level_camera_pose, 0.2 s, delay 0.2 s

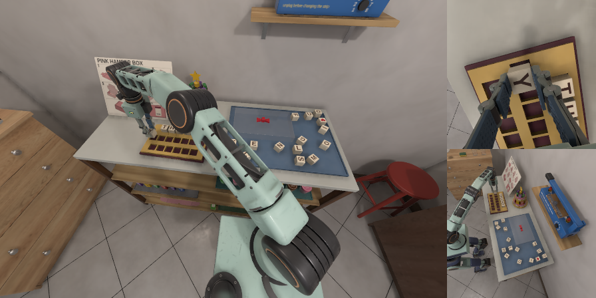R -362 537 505, -7 100 1, 16 0 99, 33. Base. Camera 1431, 0 81 59, 100 0 0
R410634376493600501516500599033 B500500500

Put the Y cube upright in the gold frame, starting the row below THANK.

R409635376493600501516500599027
